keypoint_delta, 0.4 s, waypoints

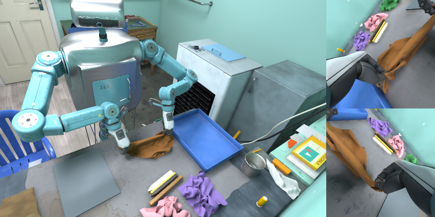R -133 746 572, -14 97 18, 62 23 -76, 0, tips 14 46 121, 22 53 125, 4 52 124. L 78 747 705, -8 97 21, -36 -23 91, 0, tips 13 -42 124, 22 -51 126, 4 -54 124. Base. Camera 814, 6 64 77, 100 -9 0

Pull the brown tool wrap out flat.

R490527517495495509494497509t504517492i497484493m500495497 L488525516496497510496499510t506474487i496521490m501504497 B500500500
